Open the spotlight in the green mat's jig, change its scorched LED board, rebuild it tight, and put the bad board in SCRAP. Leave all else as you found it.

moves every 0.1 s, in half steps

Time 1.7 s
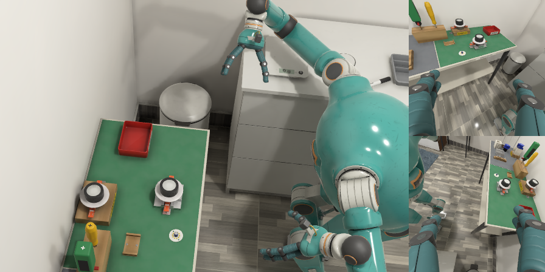C552 R553823565487568428403475494126t500425646i512574647m488574647e598836644 L571834426434558548556495583126t500575645i512426647m488426647e641866382

hold
R500494500 L500494500
R502478501e505474503 L500480500e481490501
R503460499e512452504 L502462501e473478504
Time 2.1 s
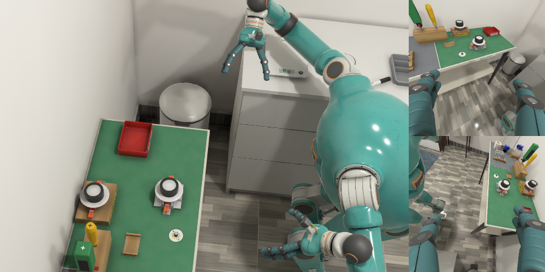C552 R554819565487568428403475494126t500425646i512574647m488574647e598834644 L572830426434558548556495583126t500575645i512426647m488426647e639865382

R500450500501500503500e511444501 L502452501499500502500e474466502
R500450500e507446499 L500450500e476460499
R500454500500500500500e505450498 L498452499500500500500e478460499
R498466499e509460500 L500466500501500498500e486470506
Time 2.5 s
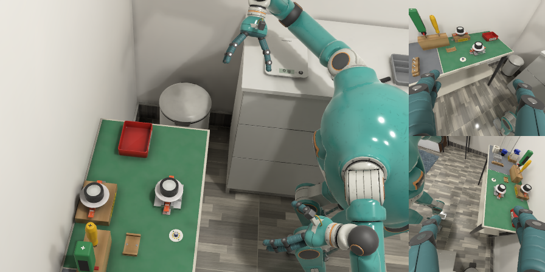C552 R554809565487568428404475494126t500425646i512574647m488574647e600822644 L572820425434558548556496583126t500575645i512426647m488426647e633857382

R497484501499500497500e507478499 L499484502e487486507
R497500501 Le491498504
hold
L501498498500500500500
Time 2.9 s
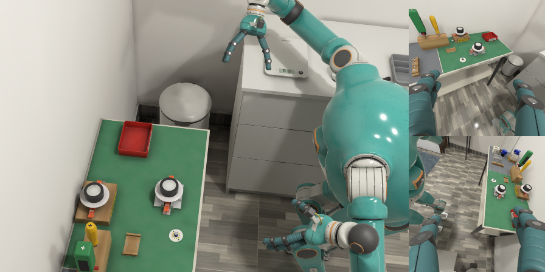C552 R553808565488568428403476494126t500425646i512574647m488574647e601819644 L571819426434558548556495583126t500575645i512426647m488426647e632855383

hold
L500500500
B503503505
B512510519
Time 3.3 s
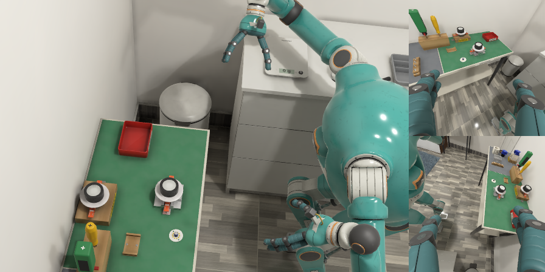C552 R552808564488568427403475493126t500425646i512574647m488574647e600819644 L572819424434558547555496583126t500575645i512426647m488426647e632855383

B523518537
B531526550
B535530556
B534529555
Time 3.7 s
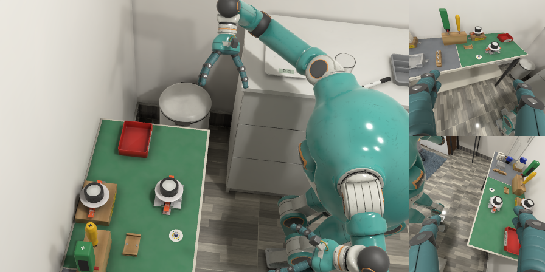C552 R531808537500568427405476478126t500425646i512574647m488574647e570819626 L571819402427558537542495591126t500575645i512426647m488426647e637855372

B529524548
B519517533
B508507515
hold
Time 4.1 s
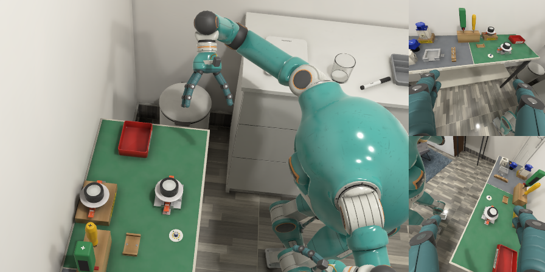C552 R521808520506568427408476470126t500425646i512574647m488574647e548819609 L573819390425558531534495594126t500575645i512426647m488426647e642855364

hold
hold
hold
hold
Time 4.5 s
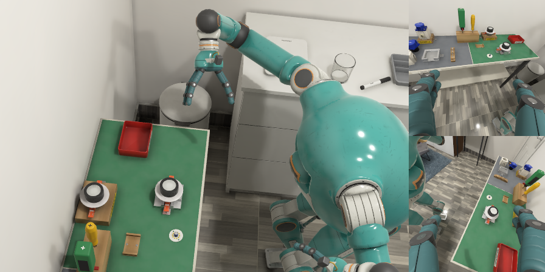C552 R522808522505568427408476471126t500425646i512574647m488574647e549819610 L573819391425558531535495594126t500575645i512426647m488426647e642855364

hold
hold
hold
R490512488505514498500t500503500i500497500m500497500
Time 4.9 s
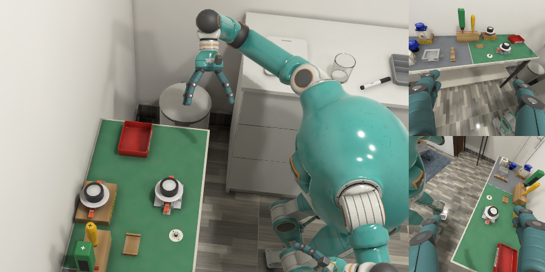C552 R522808522505568427407476472126t500425646i512574647m488574647e549819610 L573819391425558531535495594126t500575645i512426647m488426647e642855364

R481524476509530496500t500512500i500489500m500489500
R472534463513544493500i500488500m500488500
R464542453515556492500t500510499i500489499m500489499
R458546446517562489500t500507499i500490499m500490499
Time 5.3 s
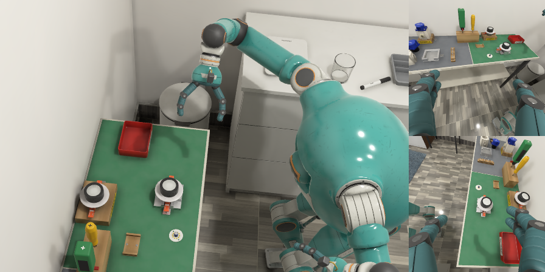C552 R514817513484576437402482504103t500439646i512559647m488559647e547815609 L573819391425558531535495594126t500575645i512426647m488426647e642855364

R456546443517566484500t500506500i500489500m500489500
R452550441518570478500t500506500i500488500m500488500
R450554437519572474500t500506500i500488500m500488500
R452556436517572468500t500508500i500495500m500495500
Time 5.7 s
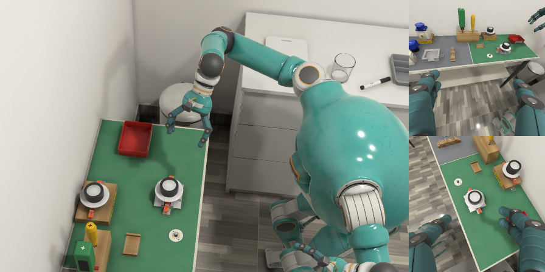C552 R504828501472588461414495551082t500446645i512545646m488545646e534810592 L573819391425558531534495594126t500575645i512426647m488426647e642855364

R456558438517570464500t500508500i500496500m500496500
R459562440518572462500t500509500
R465564443521568461500t500501500i500495500m500495500
R471566448520564463500t500514500i500485499m500485499e478494393
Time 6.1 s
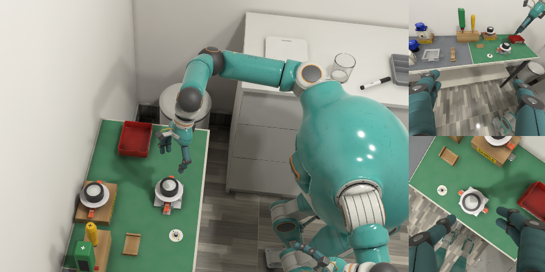C552 R496843489486598487451504587071t500454646i512541647m488541646e524810567 L573819391425558531534495594126t500575645i512426647m488426647e642855364

R476562456520558467500t500503500i500499500m500499500e488492408
R485548469515544476500t500514498i500493499m500493499
R491536479511530483500t500496500i500507501m500507501
R495518488504516493500i500506500m500506500
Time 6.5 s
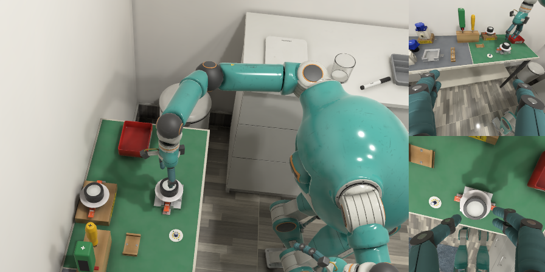C552 R493852483500600500480500598060t500461645i512538647m488538647e522810550 L573819391425558531535495594126t500575645i512426647m488426647e642855364

R498506495501504498500
R500500500
Ri500501500m500501500
hold
hold
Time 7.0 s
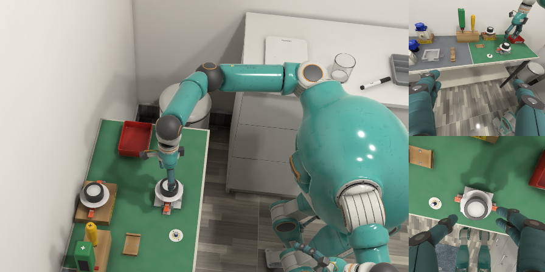C552 R493852482500600500480500598069t500456646i512542646m488542646e522810549 L573819391425558531535495594126t500575645i512426647m488426647e642855364

R503522499500502500500
R504544497500504500500
R504558497
R502558496500502500500t500503500i500497500m500497500
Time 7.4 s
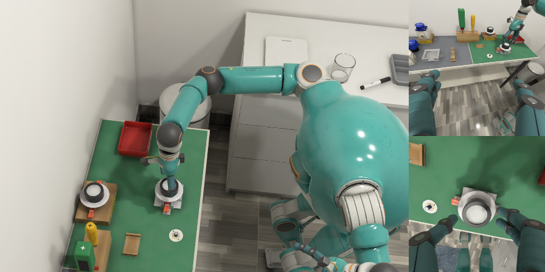C552 R494862482500600500482500598069t500456646i512542646m488542646e522815550 L573819391425558531535495594126t500575645i512426647m488426647e642855364

R501544498t500508499i500494500m500494500
R500524500t500503500i500497500m500497500
Rt500510499i500492500m500492500
R500502500t500498500i500501500m500501500
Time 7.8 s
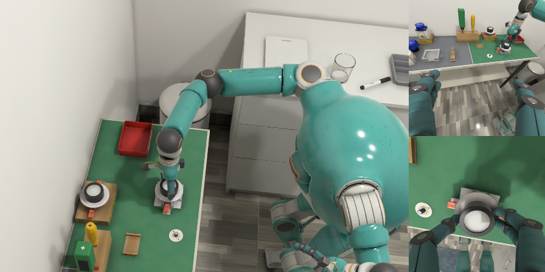C552 R494867482500600500482500598055t500464645i512536647m488536647e523819550 L573819391425558531535495594126t500575645i512426647m488426647e642855364

Rt500500501i500497500m500497500
Rt500506499i500495499m500495499
Rt500524494i500482497m500482497
Rt500536487i500473493m500472493
Rt500538484i500471491m500470491
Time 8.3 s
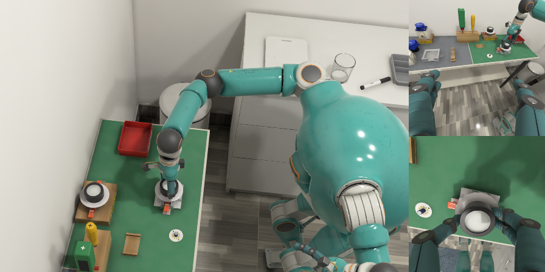C552 R494867482500600500482500598050t500466645i512533646m488534646e523819550 L573819391425558531535495594126t500575645i512426647m488426647e642855364

Rt500536486i500472492m500471492
Rt500532489i500474493m500473493
Rt500529490i500476494m500475494
Rt500528491i500477494m500476494
R500498500500498500500t500526492i500479495m500477495
R500498500500486500500m500478495
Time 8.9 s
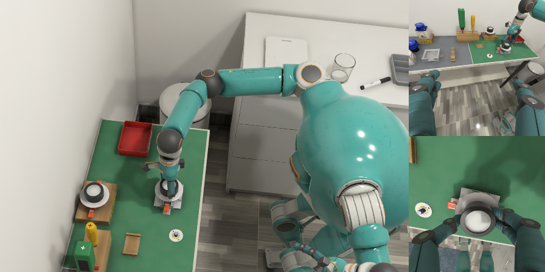C552 R494867482500600501482499598050t500467645i512533646m488534646e523819550 L573819391425558531535495594126t500575645i512426647m488426647e642855364

R500498500499468502500
R500498500499444502500t500525493
R502498501500422500500e499492502
R502498501500404500500
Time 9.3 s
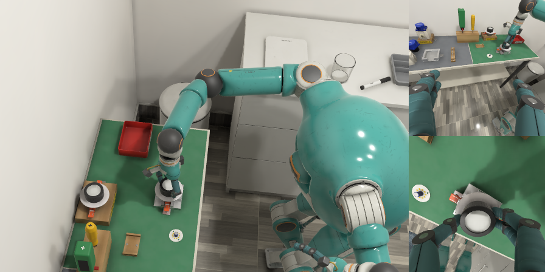C552 R494867482500600500445499584050t500466645i512533646m488534646e522818550 L573819391425558531535495594126t500575645i512426647m488426647e642855364

R500498500500390500500
R500500500500382500500e500490504
R501500503500380500500i500481496m500479496
R501498503499382502500
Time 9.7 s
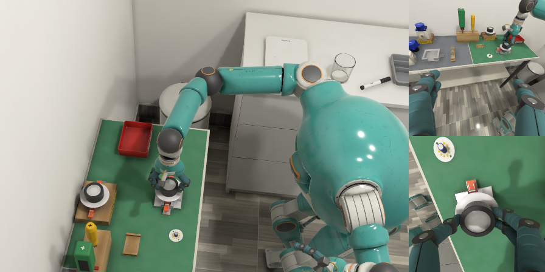C552 R494867482500600500401500514050t500466645i512533646m488534646e522816551 L573819391425558531535495594126t500575645i512426647m488426647e642855364

R499498502499382502500t500522494i500483496m500482496
R499500502500382500500t500517496i500487497m500486497e501492503
R499500502500380500500t500514497i500489498m500488498
R497500501500380500500t500512498i500491498m500490498
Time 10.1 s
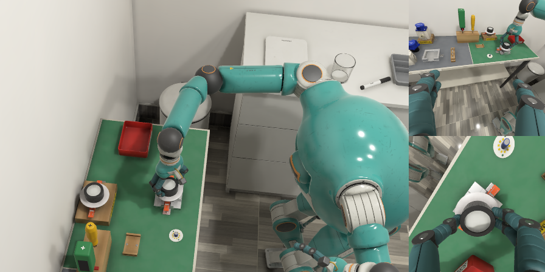C552 R494867483500600500426500432051t500466645i512533646m488534647e522815551 L573819391425558531535495594126t500575645i512426647m488426647e642855364

R497500501500382500500t500511499i500492499m500491499
R497500501499382502500t500510499i500493499e499492502
R497500501499382502500m500492498
R497500501499380502500i500494499m500493499
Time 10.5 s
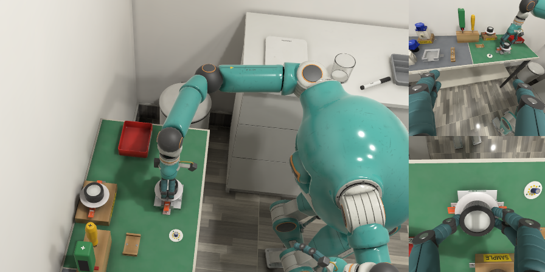C552 R494866483500600500505500400052t500465646i512533646m488534647e522814551 L573819391425558531535495594126t500575645i512426647m488426647e642855364

R498500499500382500500t500509498
R498500499500382500500e499494497
R499500497499382502500
R498500499499382502500
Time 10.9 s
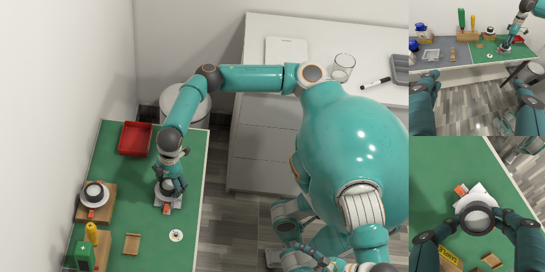C552 R494866483500600500581500441052t500465646i512534646m488535647e522814551 L573819391425558531535495594126t500575645i512426647m488426647e642855364

R498500499499382502500
R499500497500382500500t500510498i500492499m500491498e501494498
R499500497500382500500t500508499i500494499m500493499
R499500497499382502500t500503500i500498500m500498500
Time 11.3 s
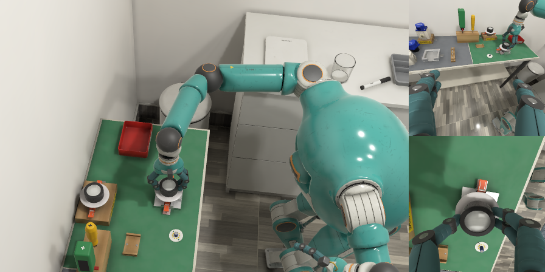C552 R493866482501600500597500525052t500465645i512534646m488535647e522813551 L573819391425558531535495594126t500575645i512426647m488426647e642855364

R501500498499390502500t500499500i500501500m500501500e500496500
R500500500499430502500t500498500i500502500m500502500
R500500500500472500500t500497500i500503500m500503500
Rt500496500i500503500m500503500
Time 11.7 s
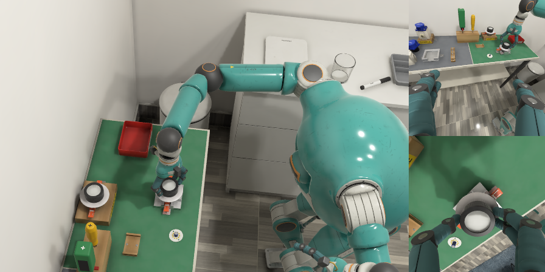C552 R493866482500600500571500571056t500463646i512536646m488537647e522813551 L573819391425558531535495594126t500575645i512426647m488426647e642855364

Rt500497500
R500500500500510500500i500502500m500501500
R500500500500550500500
R500500500500594500500
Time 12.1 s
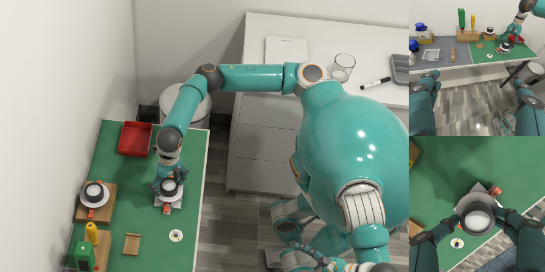C552 R493866482500600500580500559061t500460646i512538646m488539647e522813551 L573819391425558531535495594126t500575645i512426647m488426647e642855364

R499500502501614498500e500500500
R499500502501618498500
R499500502500618500500
R502500501501620498500
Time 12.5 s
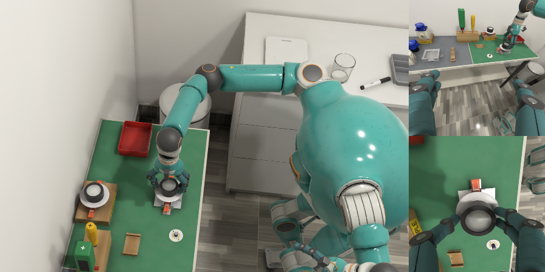C552 R493866482500600500597500477061t500460646i512539646m488539647e522814551 L573819391425558531535495594126t500575645i512426647m488426647e642855365

R501500503501618498500e499498502
R500500500501618498500
R500500500500618500500
R502500501500620500500
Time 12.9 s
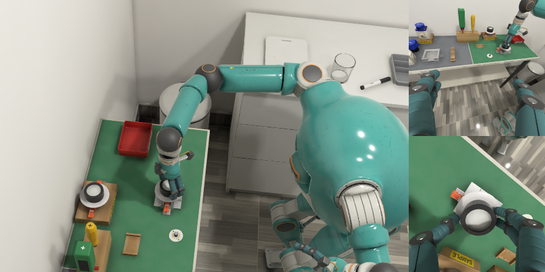C552 R493866483500600500544500410061t500460646i512539646m488539647e522814551 L573819391425558531535495594126t500575645i512426647m488426647e642855364

R502500501501620498500e500500500
R502500501501618498500
R501500498500618500500
R501500498500620500500
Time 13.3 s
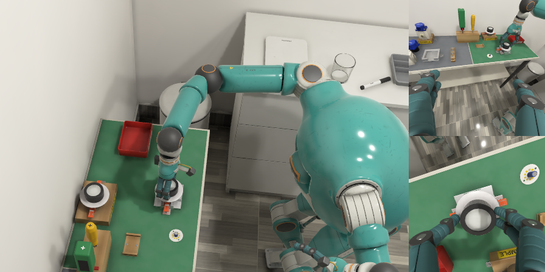C552 R494866483500600500457500410061t500460646i512539646m488539647e522815551 L573819391425558531535495594126t500575645i512426647m488426647e642855364

R502500501501618498500e500502500
R502500501501618498500
R500500500500620500500
R499500497500620500500
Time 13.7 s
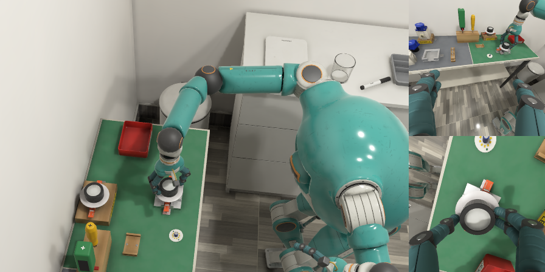C552 R494866483500600500403500476061t500460646i512539646m488539647e522816551 L573819391425558531535495594126t500575645i512426647m488426647e642855364

R499500497500618500500e501500498
R501500498500620500500
R500500500500618500500
R500502500499618497500t500504500i500496500m500496500
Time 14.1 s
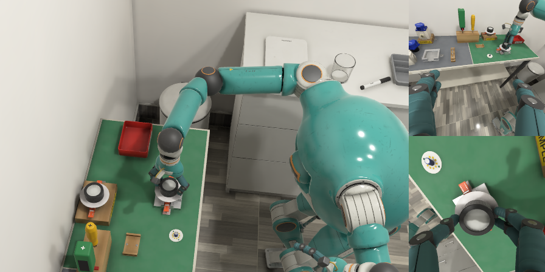C552 R494866482500600500420500560061t500460646i512539646m488539647e522817551 L573819391425558531535495594126t500575645i512426647m488426647e642855364

R498500499501620498500t500505500i500495500m500495500e501502498
R498500499501612498500t500505500i500495500m500495500
R498500499500570500500t500504499i500498499m500498499
Rt500513497i500492498m500492498
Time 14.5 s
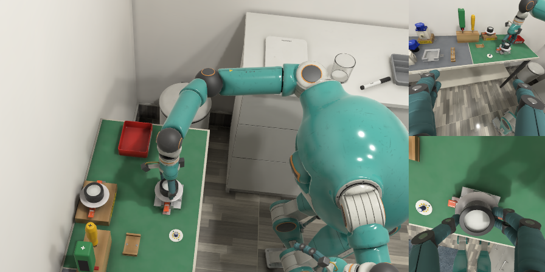C552 R494866482500600500481500598054t500464646i512534646m488535647e522818550 L573819391425558531535495594126t500575645i512426647m488426647e642855364

Rt500521494i500486497m500485497
Ri500486497
R500500500500492500500t500520496i500485498m500485498
R500498500500452500500t500517497i500487498m500487498
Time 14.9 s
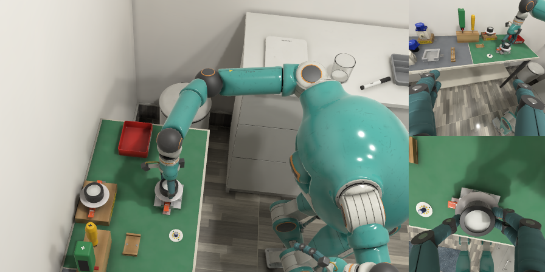C552 R494866482500600500480500598050t500466645i512533646m488534646e522818550 L573819391425558531535495594126t500575645i512426647m488426647e642855364

R502498501499406502500t500515497i500488498m500488498
R502500501499384502500t500514497i500489498m500489498
R501500503499382502500t500512498i500491499m500490499e498488504
R499500502500382500500m500491499
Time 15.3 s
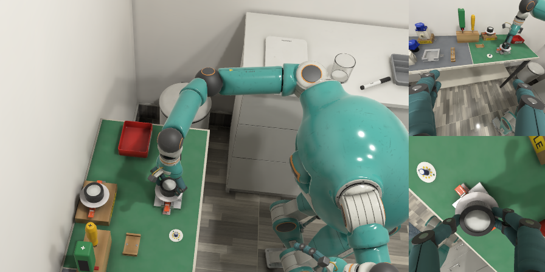C552 R494866482500600500418500557051t500465645i512533646m488534646e522817551 L573819391425558531535495594126t500575645i512426647m488426647e642855364

R499500502500380500500t500511498i500492499m500492499
R499500502499380502500t500511498
R499500502499382502500t500510498i500493499m500493499
R499500502500382500500e499490502
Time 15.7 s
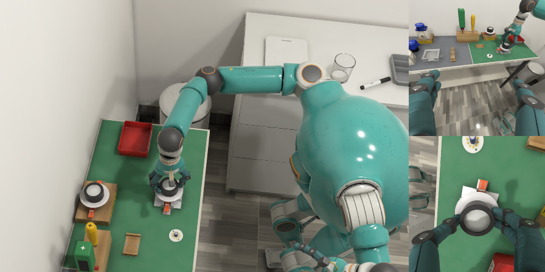C552 R494866482500600500404500471051t500465645i512533646m488534647e522816551 L573819391425558531535495594126t500575645i512426647m488426647e642855364

R499500502500382500500
R499500502499382502500
R499500502499380502500
R497500501499380502500e500492500
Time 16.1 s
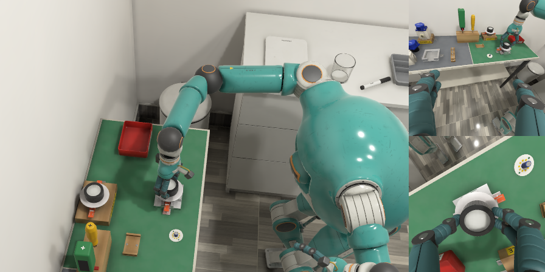C552 R494866483500600500461500408051t500465645i512534646m488534647e522815551 L573819391425558531535495594126t500575645i512426647m488426647e642855364

R497500501500382500500
R497500501500380500500
R498502499499380502500
R498500499499380502500e501496503
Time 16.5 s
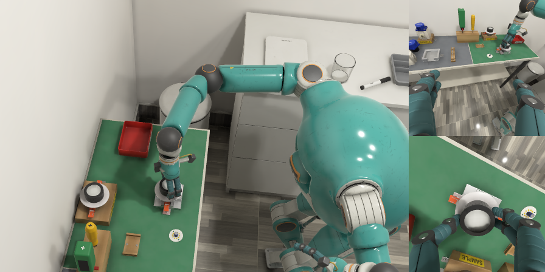C552 R494866483500600500548500412051t500465645i512534646m488534647e522814551 L573819391425558531535495594126t500575645i512426647m488426647e642855364

R498500499499384502500
R498500499499380502500
R498500499499382502500e497492496
R498500499502382501500
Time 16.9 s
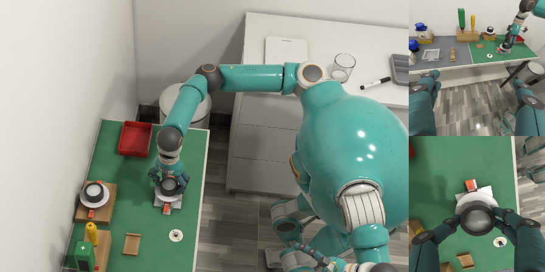C552 R493866482500600500598500481051t500465645i512534646m488534647e522813551 L573819391425558531535495594126t500575645i512426647m488426647e642855364

R498500499501382503500t500507499i500494499m500494499
R499500497499380502500t500502500i500498500m500498500
R499500497500388500500t500499500i500501500m500501500
R500500500500430500500t500498500i500502500m500502500e499494497
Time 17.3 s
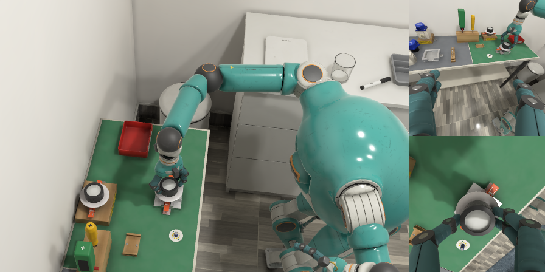C552 R493866482500600500578500562053t500465645i512535647m488535647e522813551 L573819391425558531535495594126t500575645i512426647m488426647e642855364

R500500500t500497500i500503500m500503500
Rt500496500i500503500m500503500
R500500500500500500500
hold
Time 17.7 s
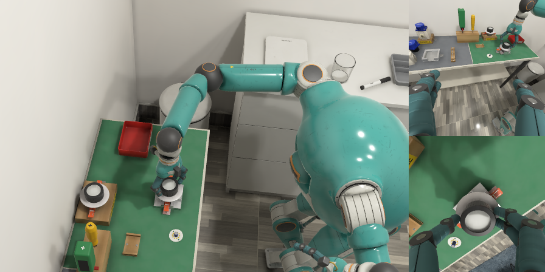C552 R493866482500600500571500571061t500461645i512538646m488539647e522812551 L573819391425558531535495594126t500575645i512426647m488426647e642855364

R500500500500508500500
R500500500500550500500
R500500500500594500500
R500500500501612498500
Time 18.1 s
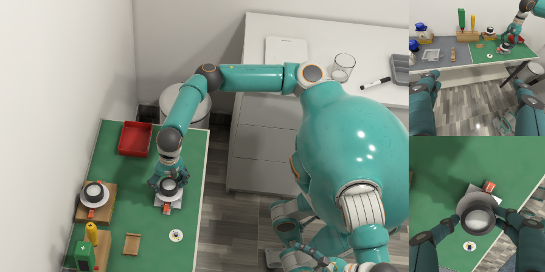C552 R493866482500600500595500531061t500460645i512539646m488539647e522813551 L573819391425558531535495594126t500575645i512426647m488426647e642855364

R499502502501618498500e500498500
R499502502500618500500
R501498503500620500500
R502500501501620498500
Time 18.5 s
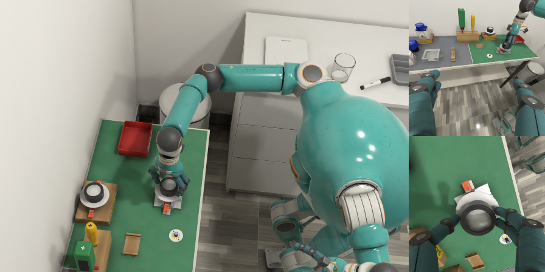C552 R493866483500600500584500446061t500460645i512539646m488539647e522813551 L573819391425558531535495594126t500575645i512426647m488426647e642855364

R500500500501620498500
R500500500500618500500e501498503
R502500501500618500500
R502500501500618500500
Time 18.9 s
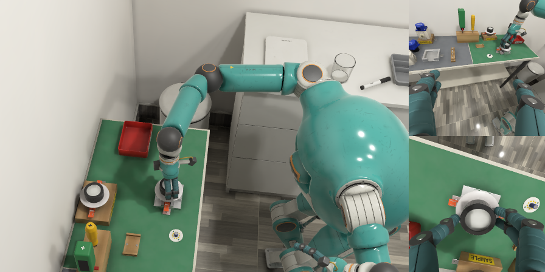C552 R493866483500600500511500401061t500460645i512539646m488539647e522814551 L573819391425558531535495594126t500575645i512426647m488426647e642855364

R503500499501618498500
R503500499501618498500e500500500
R500502500500618500500
R500500500500618500500
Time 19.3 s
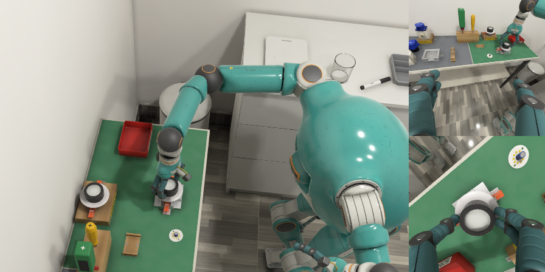C552 R494866483500600500430500428061t500460645i512539646m488539647e522815551 L573819391425558531535495594126t500575645i512426647m488426647e642855364

R500498500500618500500
R500500500500618500500
R501500498498620499500e500500500
R501500498499620497500
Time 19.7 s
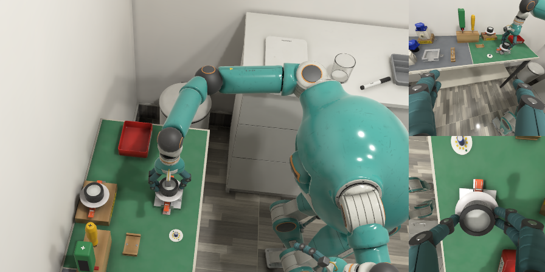C552 R494866482500600500400500509061t500460645i512539646m488539647e522816551 L573819391425558531535495594126t500575645i512426647m488426647e642855364

R500500500501618498500
R500502500501618498500
R499500497500620500500t500504500i500496500m500496500
R498500499500620500500t500505500i500495500m500495500e499500497
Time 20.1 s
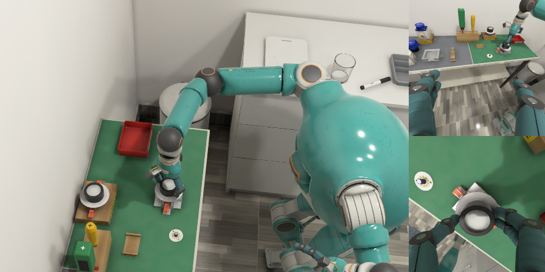C552 R494866482500600500444500583058t500462645i512537647m488537647e522817550 L573819391425558531535495594126t500575645i512426647m488426647e642855364

R500500500501610498500t500505500i500495500m500495500
R500500500501568498500t500504500
R500502500500526500500t500515497i500490498m500489498
Rt500524493i500482496m500482496
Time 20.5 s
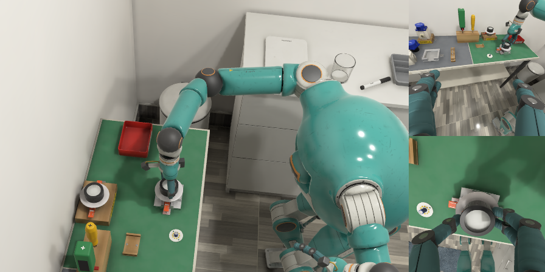C552 R494866482500600500483500599051t500465645i512534646m488534647e522818550 L573819391425558531535495594126t500575645i512426647m488426647e642855364

hold
R500500500500490500500t500519495i500485497m500485497
R500500500500450500500t500515497i500488498m500488498
R500500500500406500500t500513497i500489498m500489498
